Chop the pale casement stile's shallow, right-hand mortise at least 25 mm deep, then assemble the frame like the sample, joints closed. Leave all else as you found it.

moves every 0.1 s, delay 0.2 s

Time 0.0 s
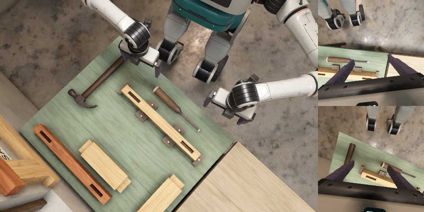C577 R485752341500600500587500451128e435695397 L561748294500600500587500452128e632692313

hold
R500498500 L500498500
R500493500e500493500 L500493500e500493500
R500485500e500485500 L500485500e500485500
R500479500e500480500 L500479500e500480500
R500475500e500478500 L500475500e499478500
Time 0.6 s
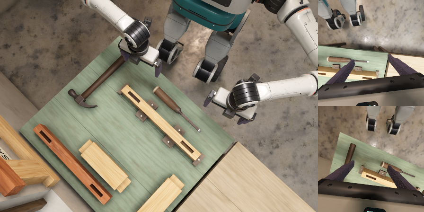C577 R485749341500600500587500452128e436691397 L561744294500600500588500452128e632689313

R500477500e500479500 L500477500e499479500
R500481500e500480500 L500480500e500481500
R500482500e500481500 L500482500e500481500
R500481500e500481500 L500481500e500481500
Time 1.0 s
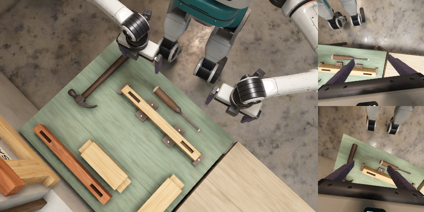C577 R485740341500600500587500452128e436684397 L561735294500600500588500452128e632681313

R500481500e500481500 L500481500e500481500
R500481500e500481500 L500481500e500481500
R500482500e500482500 L500482500e500481500
R500482500e500482500 L500483500e500482500
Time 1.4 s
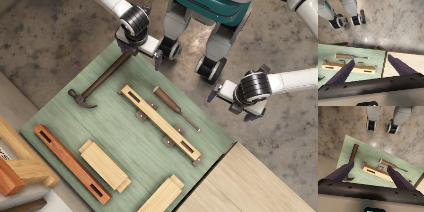C577 R485731341500600500587500452128e436676397 L561726294500600500587500452128e632673313

R500482500e500482500 L500483500e500482500
R500483500e500482500 L500483500e500482500
R500486500e500484500 L500486500e500483500
R500493500e500489500 L500492500e501489500
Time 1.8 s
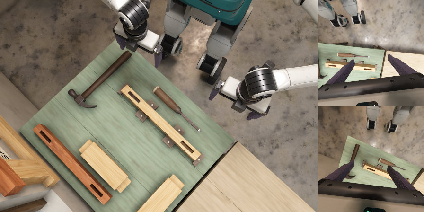C577 R485723341500600500587500452128e436667397 L561718294500600500587500452128e632665313

hold
hold
hold
hold
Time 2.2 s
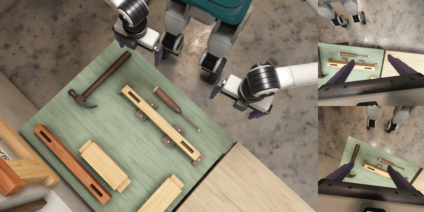C577 R485720341500600500587500452128e436663397 L561716294500600500587500452128e632660313

hold
B502500494
B507500480
L499500500 B514500463
R498500500 B519499449
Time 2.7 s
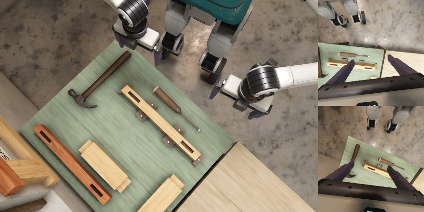C577 R484720342500600500587500451128e435663398 L560716294500600500587500451128e631660312

L497501500 B521499442
L498500500 B521499442
B518499451
B513499466
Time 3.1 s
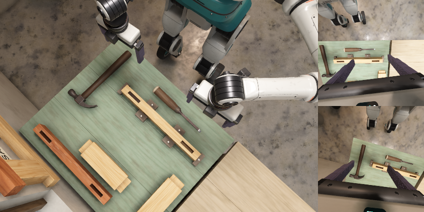C577 R469720346500600500579500439128e429663409 L537716288500600500579500439128e610660296

R501500500 L502499500 B506500484
L503499500
R502499499
hold
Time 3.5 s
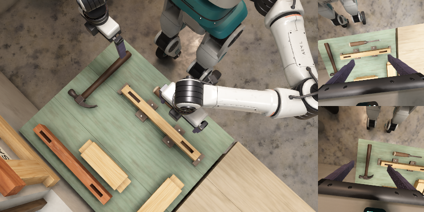C577 R457720352500600500572500431128e424663419 L518716286501600500572500431128e592660286

hold
hold
hold
L500500500500499500500
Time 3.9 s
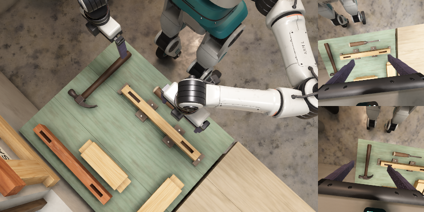C577 R458720351500600500572500431128e425663418 L519716286500600500572500431128e593660286

L500501500500497500500
L499501501500495500500
L499501501500493500500
L499501502500492500500
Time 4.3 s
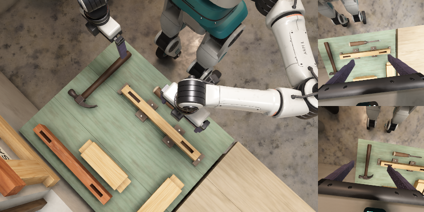C577 R458720351500600500572500431128e425663418 L519716286500600500574500433128e593660286

L499502502500491500500
L499502502500489500500
L499502502500487500500
L499502502500485500500
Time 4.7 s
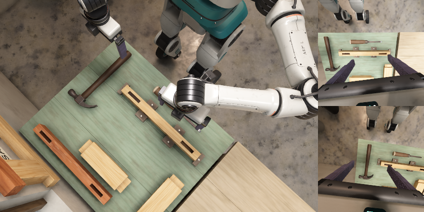C577 R458720351500600500572500431128e425663418 L519716287500600500583500444128e593660286

L498503503500483500500
L498503503500482500500
L498503503499481500500
L498504504499479500500
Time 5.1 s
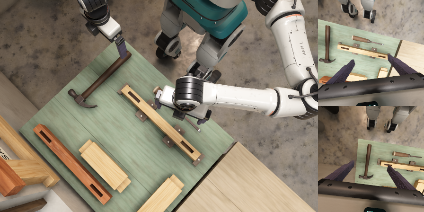C577 R458720351500600500572500431128e425663418 L518718288500600500594500465128e592660286

L498504505500478500500
L498504504500477500500
L498504504500476500500
L498504505500474500500
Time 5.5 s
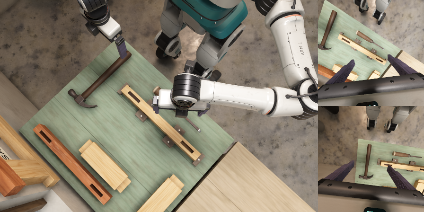C577 R458720351500600500572500431128e425663418 L517719290501600499600499498128e591661286

L497504505500473500500
L497504505500472500500
L497504505499471501500
L498505506499471501500
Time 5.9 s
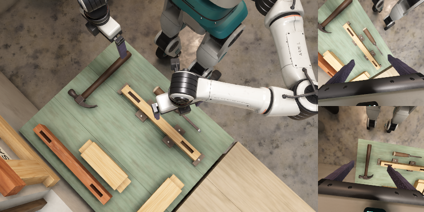C577 R458720351500600500572500431128e425663418 L516721292501600499593499537128e590661286

L498505506500470500500
L498505506500469500500
L497505506500468500500
L497505507500468501500
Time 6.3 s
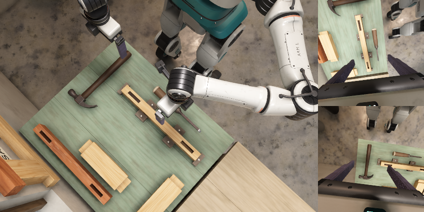C577 R458720351500600500572500431128e425663418 L515723294501600499566500575128e588662286

L498505507499468501500
L498505507499467501500
L497505507500467501500
L498506506500467500500
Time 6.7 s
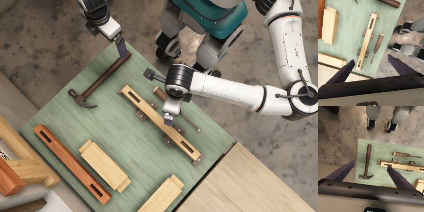C577 R458720351500600500572500431128e425663418 L514725298501600498523502597128e587662285

L498506506500467500500
L498505507500467501500
L498505508500468501500
L498505508500468501500
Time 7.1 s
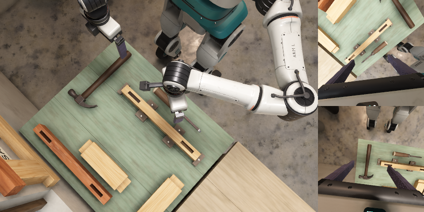C577 R458720351500600500572500431128e425663418 L513728301501600498466502594128e585664285

L498505507500468501500
L498504507500469500500
L498504507500469500500
L498505507500470500500
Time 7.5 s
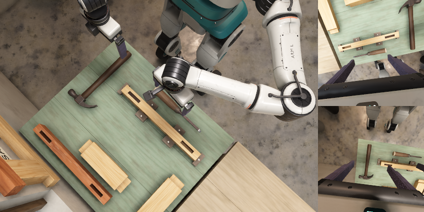C577 R458720351500600500572500431128e425663418 L512730304501600499430501571128e584664285

L499505506500471501500
L499504506500471501500
L499503506500472500500
L498503507500474500500
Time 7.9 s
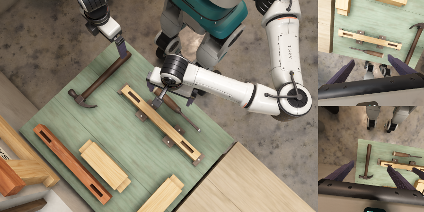C577 R458720351500600500572500431128e425663418 L511732307501600499406501533128e583665285

L499504507500475501500
L499504506500475501500
L499503505500476500500
L499503505501479500500
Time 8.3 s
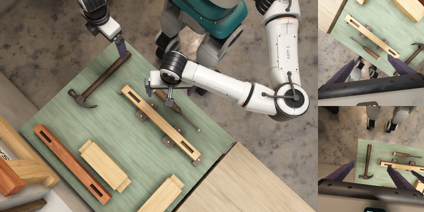C577 R458720351500600500572500431128e425663418 L511734310500600499400500493128e581666285

L499503505501480500500
L500503505500481500500
L500502504500483500500
L499502504500484500500
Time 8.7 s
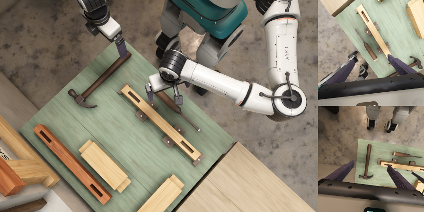C577 R458720351500600500572500431128e425663418 L510735312500600500409500457128e580667285

L499502504500486500500
L500502503500488500500
L500502502500489500500
L500501502500490500500
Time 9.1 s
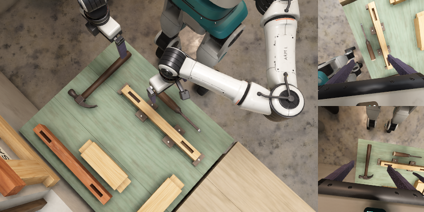C577 R458720351500600500572500431128e425663418 L510736314500600500420500440128e579668285

L500501502501492500500
L500501502501495500500
L500501501500496500500
hold
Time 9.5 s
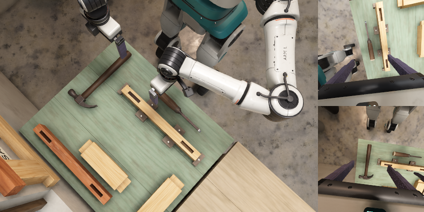C577 R458720351500600500572500431128e425663418 L510737314500600500429500430128e579668285

hold
R500501500500505500460 L500501500500500500460
R499502500500512500460 L500503500500500500460
R498504500500522500460 L500505500500500500460
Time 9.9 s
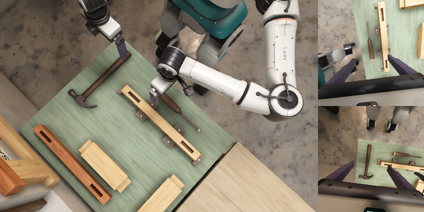C577 R458720351500600500571500430128e425663418 L510737315500600500431500428128e579668285

R498506500500529500500 L500507500
R497507500500533500460 L500508500500500501460e501500500
R497507500500535500466 L500509500500500501462
R497507500500536500500 L500508500
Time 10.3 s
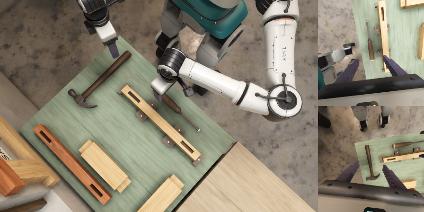C577 R457722351500600500542500409088e424663418 L510739315500600500431500428084e579669285

R497507500500537500500 L500509500
R497506500500537500500 L500509500
R497506500500536500500 L500509500
R497507501500536500500 L500508500
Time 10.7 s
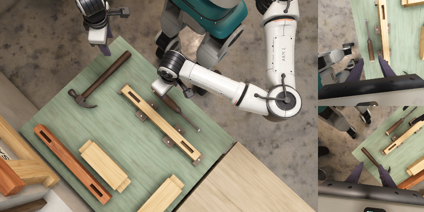C577 R456725351500600500480500402058e424664419 L510744315500600500431500428056e579671285

R497507501500536500500 L500508500
R497507500500535500500e499498503 L499509500
R497506500500535500500e499498503 L500509500
R497505500500535500500 L500509500
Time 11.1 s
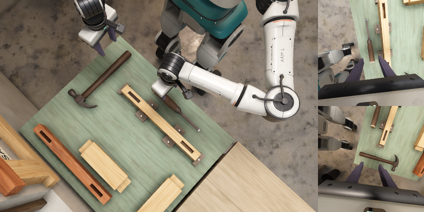C577 R455728352500600500437500422058e424665420 L510747315500600500431500428056e579672285

R497506500500534500500 L500508500
R497507500500533500500 L500508500
R497507500500533500500 L500509500
R497506500500534500500 L500509500
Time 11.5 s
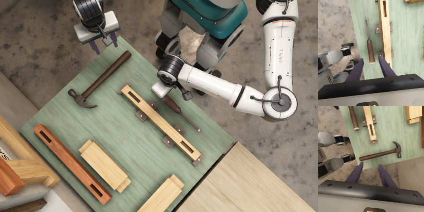C577 R453731352500600501406501465058e424666420 L510751315500600500431500428056e579674285

R497506500500534501500 L500509500
R497506500500534501500 L500508500
R498507500500533500500 L500508500
R497508500500532500500 L500509500
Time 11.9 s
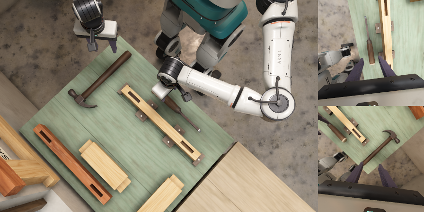C577 R452734352500600500401500516058e423667421 L510755315500600500431500428056e579676286

R497511500500531500500 L500509500
R498522500500524500500 L500509500
R499534501500516500500 L500509500
R499544500499509500500 L500508500
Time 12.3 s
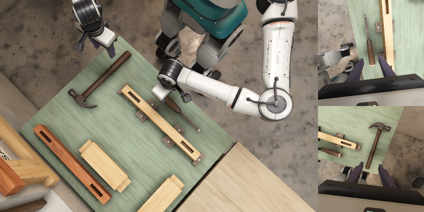C577 R451738351500600500420500560058e423669421 L510759315500600500431500428056e578678286

R500549500e502520499 L500507500
R500541500 L500505500
R500527500 L500504500
R501514500
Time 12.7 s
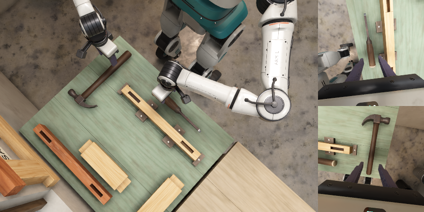C577 R450758352500600500427500569058e424677421 L510762315500600500431500428056e578680286

hold
hold
hold
R499507500500500500489 L500507500500499500495
R500515500500501501500 L500515500
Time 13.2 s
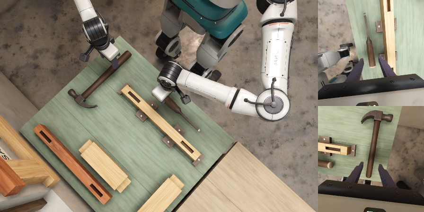C577 R451763352500600500427500568058e424681421 L510763315500600500431500428056e578680286

R500524500 L501524500e496508502
R500529500 L501529500
R500530501500500500500 L500530500
R500528500 L500529500
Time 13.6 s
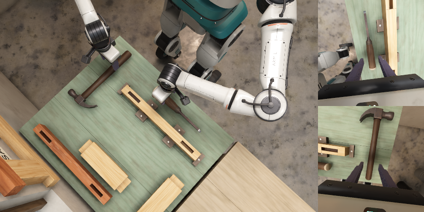C577 R450769352500600500428500569050e425684420 L510769315500600500431500427056e577683287

R500525499 L500525500
R500521500 L500521500
R500514501 L499514500
R500508500 L500508500
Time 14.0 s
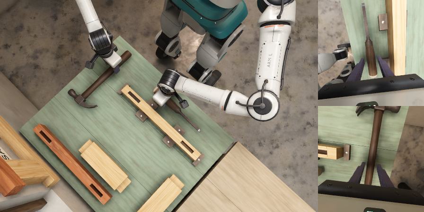C577 R450782352500600500428500569047e427690419 L510782315500600500431500427051e576689288

L500503500
R500501500
hold
R500500500500500500460 L500500500500500500460
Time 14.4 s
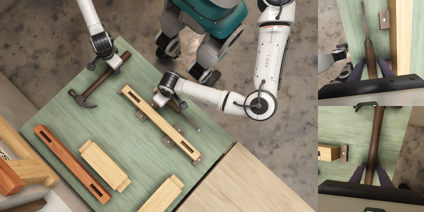C577 R450786352500600500428500569047e428692418 L510786315500600500431500427051e575691289

R500500500500500500460 L500500500500500500460
R500500500500500500460 L500500500500500500460
R500500500500500500463
L500500500500500500460
L500500500500500500490
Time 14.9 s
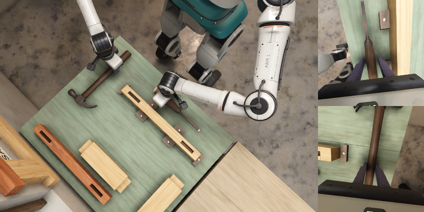C577 R450786352500600500428500569032e428692418 L510786315500600500431500427046e575691289

L500500500500500500490
L500500500500500500490
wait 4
R503495503501500500500 L500494500
R506489507501500499500 L500487500
R511481512502500498500 L500477500
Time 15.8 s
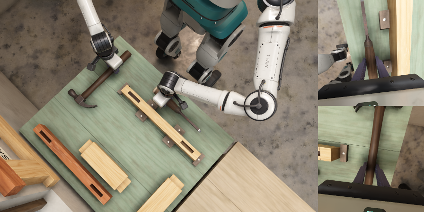C577 R450786352500600500428500569032e428692418 L510786315500600500431500427034e575691289

R515474515503500497500 L500468500e502481495
R517469517503500497500 L497463500502500501500
R517468518503500497500 L494461500505500504500
R516467517504500496500 L487459501509501509500
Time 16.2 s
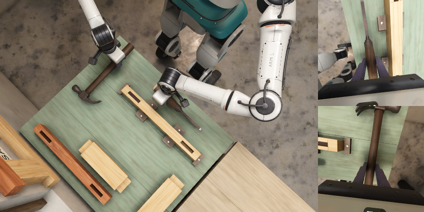C577 R455777357502600503428500569032e426689421 L510775315499600500431500427034e576686287

R515465516504500496500e495483505 L480457502514500514500
R514463514504500496500e495481505 L474456502518500518500
R512464513504500496500 L472455502519500520500
R507465509504500496500 L472454501519500521500
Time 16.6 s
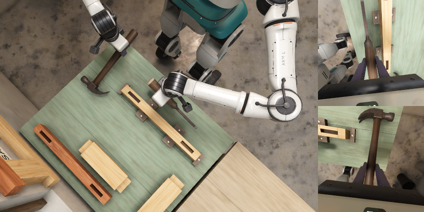C577 R462762364507599508428500569032e423682424 L503757315482597518431501427034e585680286

R502466503505500496500 L473454501520500521500
R495469494505500496500 L475458500520500521500
R487473486504500497500 L478462500520500521500
R481477481503500497500 L481467499520500521500
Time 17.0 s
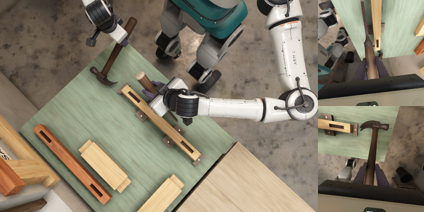C577 R464745366514598516428500569032e423674424 L489734316451573548431501428034e597682287

R478480477503500497500 L483471498520500521500
R476484475503500497500 L484473498520500521500
R475488474502500498500 L486474498519500520500
R474492473502500498500 L489480498516500517500
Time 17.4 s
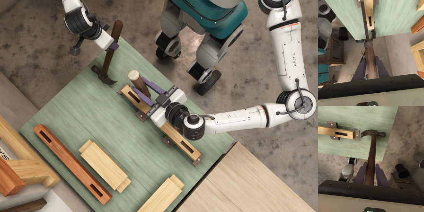C577 R456737358520596521428500569032e424672419 L482722315435541564430501428034e599688289

R473495472502500498500 L492490498513500513500
R474498473502501499500 L495502498508499508500
R476500475501501500500 L498510499503499504500
R481502481501500500500 L499511500501500501500
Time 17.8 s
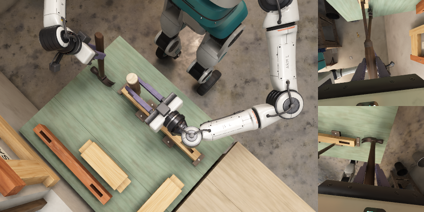C577 R445733347525593526428500569032e430670406 L478716314429510569430500428034e596699293

R487502487 L500508501
L500504501
R497503499
hold
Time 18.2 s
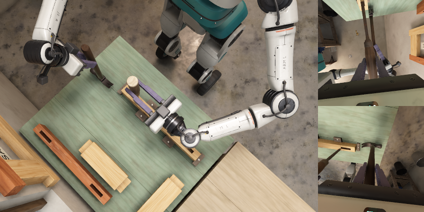C577 R438732339526592528428500569032e440669394 L477720314428507569431500428034e595703294

hold
R500500500500500500500
hold
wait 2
R500500500500500500534
